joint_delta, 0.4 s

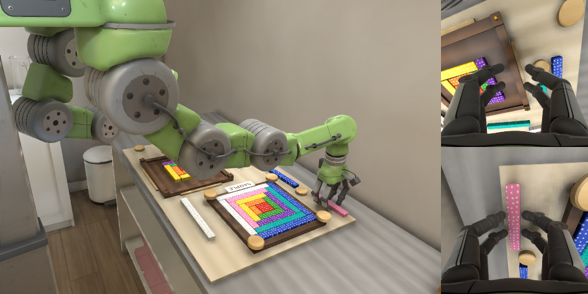R joints 1 44 21 26 148 102 -26, 706 -213 28, 13 -1 -99, -99 12 -13, 26, tips 18 -22 146, 18 20 146, -18 20 146, -18 -21 146. L joints 22 -29 85 56 122 146 -16, 431 339 78, 0 0 -100, 44 90 0, 34, tips 18 25 147, 18 -25 147, -18 -24 146, -18 25 147. Torso joints 676. Base. Camera -104 -652 594, 57 70 -42, 79 -61 5

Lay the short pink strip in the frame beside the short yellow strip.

R500499502501500502499478t500507499i500492499m500491499r500509498 L500501500499500500500499i500499500m500500500r500500500 B500500500
